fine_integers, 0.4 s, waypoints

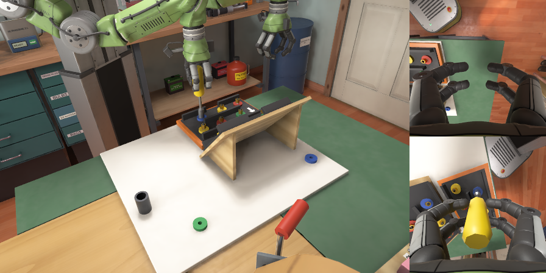R 362 -47 149, 0 0 -100, -69 72 0, 27, tips 19 -22 131, 18 21 131, -18 21 131, -18 -21 131. L 507 242 156, 0 0 -100, 51 86 0, 30, tips 18 23 131, 18 -23 131, -18 -22 130, -18 23 131. Base. Camera 778 -715 529, -43 69 -59, 88 48 -7
36182,-4687,14922,-11657,29162,-67,2677,1867,-2152,13094,1842,2125,13130,-1842,2098,13073,-1842,-2111,13100,50716,24224,15625,8263,30291,-30,2972,1842,2285,13070,1842,-2287,13065,-1842,-2242,13039,-1842,2299,13053,0,0,0

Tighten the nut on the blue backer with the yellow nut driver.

36186,-4714,14913,-23304,21075,-36,2658,1865,-2155,13092,1842,2104,13126,-1842,2107,13065,-1842,-2121,13093,50690,24218,15645,8266,30301,-30,2981,1842,2298,13076,1842,-2283,13129,-1842,-2344,13111,-1842,2296,13119,3,-6,2
